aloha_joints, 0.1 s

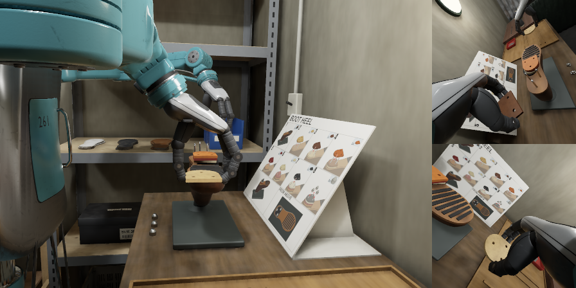R joints 93 55 -88 139 -128 90 -91, 414 -192 183, 0 0 -100, 100 -9 0, 54, tips 15 11 124, 21 80 125, 4 80 125. L joints 101 51 -91 92 109 -60 -25, 529 195 227, 0 0 -100, -45 89 0, 53, tips 15 -10 124, 24 -78 125, 7 -78 125. Torso joints 343. Base. Camera 308 -702 314, 24 96 -15, 97 -24 2
[1.769, 0.889, -1.580, 1.607, 1.895, -1.041, -0.442, 0.55, 0.015, -0.010, 0.124, 0.024, -0.078, 0.125, 0.007, -0.078, 0.125, 1.632, 0.959, -1.542, 2.427, -2.231, 1.576, -1.592, 0.57, 0.015, 0.011, 0.124, 0.021, 0.080, 0.125, 0.004, 0.080, 0.125, 0.343, 0.000, 0.000, 0.000]

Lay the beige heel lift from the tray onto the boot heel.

[1.768, 0.890, -1.580, 1.608, 1.895, -1.040, -0.442, 0.40, 0.016, -0.021, 0.123, 0.023, -0.072, 0.124, 0.006, -0.073, 0.124, 1.660, 0.749, -1.513, 2.351, -2.182, 1.678, -1.500, 0.42, 0.015, 0.022, 0.123, 0.021, 0.073, 0.124, 0.004, 0.075, 0.124, 0.343, 0.000, 0.000, 0.000]
